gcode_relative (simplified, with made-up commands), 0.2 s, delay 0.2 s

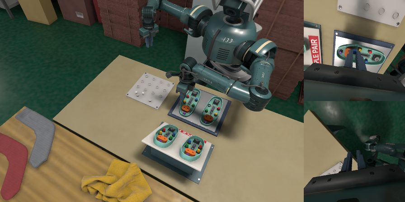R 321 -338 117, -1 0 -100, -100 -2 1, 15. L 417 92 85, 1 0 -100, -91 -41 -1, 10. Base. Camera 948 561 897, -37 -52 -77, -81 59 -1

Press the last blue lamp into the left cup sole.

T2 G91 G1 X-37.8 Y30.3 Z-4.4 A0.0 B0.0 C0.0 S0.0
